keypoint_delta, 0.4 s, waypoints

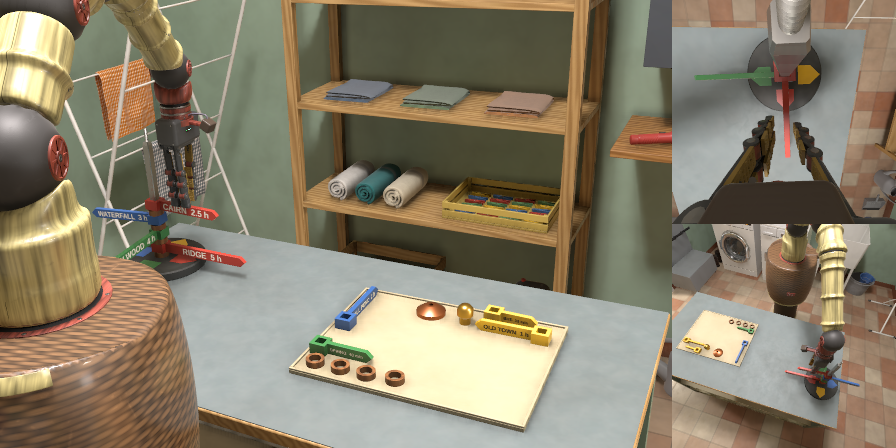R -352 615 1635, 0 100 0, 41 0 91, 30. Base. Camera 1619, -2 39 92, 100 4 0

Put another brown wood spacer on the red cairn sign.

R601480388498499494501500503 B500500500
